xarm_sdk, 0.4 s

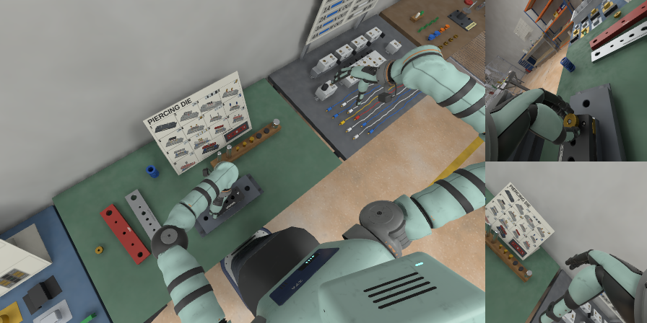R 376 -441 1303, 0 0 -100, 100 0 0, 81, tips 13 -10 103, 20 89 104, 5 90 105. L 380 53 932, -1 0 -100, 63 -78 0, 22, tips 13 -22 105, 21 -56 106, 5 -57 105. Base. Camera 243 118 1844, 24 -28 -93, -61 -79 8
right.set_servo_cartesian([376.3, -441.2, 1303.2, 180.0, 0.0, 90.0])
right.set_gripper_position(850)
right.move_thumb(12.6, -10.4, 103.3)
right.move_index(19.9, 88.9, 104.3)
right.move_middle(5.3, 89.6, 105.3)
left.set_servo_cartesian([379.8, 53.2, 931.8, -179.9, 0.5, 38.8])
left.set_gripper_position(230)
left.move_thumb(13.2, -22.1, 104.6)
left.move_index(20.6, -56.1, 105.8)
left.move_middle(5.0, -56.9, 105.0)
base.move(0.0, 0.0, 0.0)

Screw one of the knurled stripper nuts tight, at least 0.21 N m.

right.set_servo_cartesian([376.3, -441.1, 1303.3, 180.0, 0.0, 90.0])
right.move_thumb(12.6, -10.3, 103.3)
right.move_index(20.0, 88.9, 104.3)
right.move_middle(5.4, 89.6, 105.3)
left.set_servo_cartesian([379.9, 53.5, 932.0, -179.6, -0.1, -6.5])
left.set_gripper_position(210)
left.move_thumb(13.4, -22.3, 104.7)
left.move_index(20.5, -55.7, 105.7)
base.move(0.1, -0.1, 0.0)
